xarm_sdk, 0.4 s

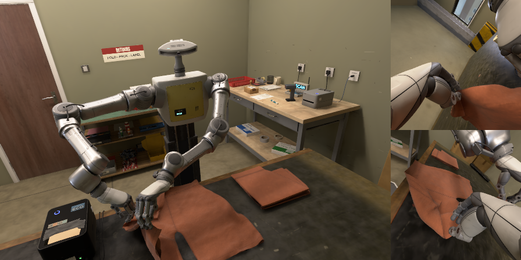R 560 -443 103, 0 1 -100, 42 91 0, 15, tips 16 35 134, 25 66 135, 6 67 135, -11 67 131. L 732 -368 193, 52 -27 -81, -43 73 -53, 0, tips 18 -46 132, 25 -60 135, 6 -58 134, -11 -56 131. Base. Camera 1292 -359 768, -86 29 -42, 35 93 -8
right.set_servo_cartesian([559.7, -442.8, 103.0, 179.8, -0.2, 155.4])
right.set_gripper_position(126)
right.move_thumb(16.0, 34.9, 134.1)
right.move_index(25.1, 66.4, 135.1)
right.move_middle(6.2, 66.5, 134.9)
right.move_ring(-11.1, 67.0, 130.9)
left.set_servo_cartesian([731.8, -368.0, 193.1, -146.8, 15.3, -139.7])
left.set_gripper_position(0)
left.move_thumb(18.0, -46.3, 132.1)
left.move_index(24.6, -59.7, 134.7)
left.move_middle(6.3, -58.5, 134.2)
left.move_ring(-11.3, -56.3, 131.3)
base.move(0.0, 0.0, 0.0)

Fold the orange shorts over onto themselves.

right.set_servo_cartesian([558.0, -445.2, 106.5, 179.8, 0.1, 149.2])
right.set_gripper_position(196)
right.move_thumb(15.7, 31.1, 134.1)
right.move_index(25.1, 70.2, 135.0)
right.move_middle(6.3, 70.3, 134.9)
right.move_ring(-11.1, 70.7, 130.9)
left.set_servo_cartesian([731.9, -368.0, 193.1, -146.8, 15.2, -139.6])
left.move_thumb(17.8, -55.5, 128.3)
left.move_index(23.3, -52.0, 131.8)
left.move_middle(6.2, -56.1, 133.1)
left.move_ring(-11.3, -57.0, 130.8)
base.move(0.0, 0.1, 0.0)
